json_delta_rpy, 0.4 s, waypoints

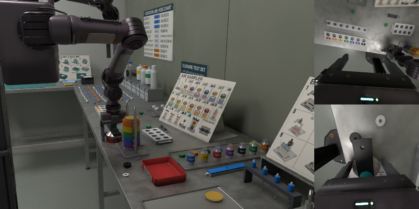R 364 29 14, 0 0 -100, 100 -9 0, 89. L 435 272 365, 0 0 -100, 0 -100 0, 110. Base. Camera 22 -1150 454, 42 88 -23, 90 -43 1

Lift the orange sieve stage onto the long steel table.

{"right": {"position": {"x": 4.9, "y": -24.9, "z": 153.0}}, "left": {"position": {"x": -0.2, "y": 0.0, "z": 0.1}, "rotation": {"roll": 0.0, "pitch": -0.1, "yaw": 0.0}}, "base": {"forward": -0.2, "left": 0.0, "turn_left": 0.0}}
